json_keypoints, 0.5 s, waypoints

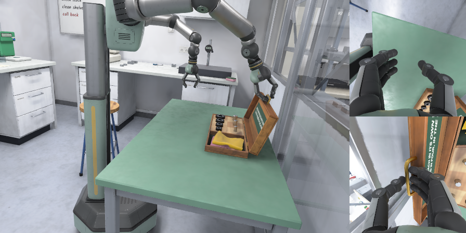R 740 -333 225, 50 -16 -85, -81 27 -53, 7, tips 0 -13 145, 23 11 147, 0 12 146, -23 12 146. L 466 246 136, 1 0 -100, 99 -14 1, 46, tips 0 33 145, 23 -31 147, 0 -31 147, -23 -31 147. Base. Camera 183 -1344 465, 11 94 -33, 99 -9 8
{"right": {"points": [679.9, -313.6, 327.2, 751.0, -336.6, 232.3, 729.4, -329.5, 218.2], "thumb": [0.0, -12.6, 144.7], "index": [23.0, 11.3, 146.8], "middle": [0.0, 11.9, 146.3], "ring": [-23.0, 11.9, 146.4]}, "left": {"points": [464.9, 246.6, 256.0, 498.2, 241.5, 136.2, 433.2, 250.7, 135.8], "thumb": [0.0, 32.5, 144.9], "index": [23.0, -30.5, 146.9], "middle": [0.0, -30.8, 146.6], "ring": [-23.0, -30.9, 146.8]}, "base": [0.0, 0.0, 0.000]}

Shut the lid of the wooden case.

{"right": {"points": [641.0, -300.0, 337.2, 709.3, -322.1, 240.5, 693.2, -316.7, 229.9], "thumb": [0.0, -7.8, 143.2], "index": [23.0, 8.0, 145.5], "middle": [0.0, 9.9, 146.1], "ring": [-23.0, 10.0, 146.2]}, "left": {"points": [465.1, 246.0, 256.0, 498.6, 241.0, 136.3, 433.4, 250.2, 135.8], "thumb": [0.0, 32.8, 144.9], "index": [23.0, -30.1, 146.8], "middle": [0.0, -30.2, 146.5], "ring": [-23.0, -31.1, 146.8]}, "base": [0.2, 0.1, 0.000]}
